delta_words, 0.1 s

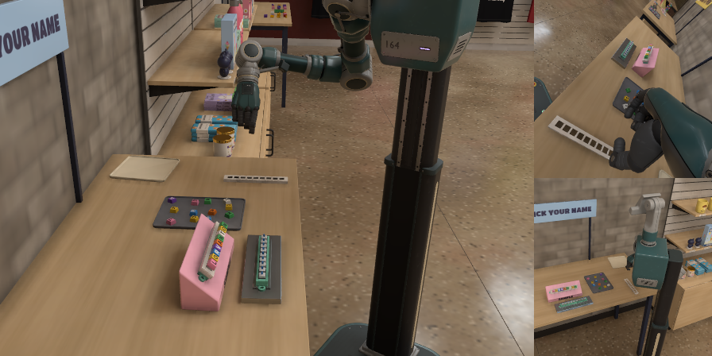R -32 526 1495, 1 100 -1, -3 -1 -100, 20, tips 16 22 107, 17 71 108, 7 43 74, -10 40 66, -21 39 60. Base. Camera 678, 1 41 91, 100 -2 0

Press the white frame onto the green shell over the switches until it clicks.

R right 0 close 1i500500500m500500499l500500500 B500500500
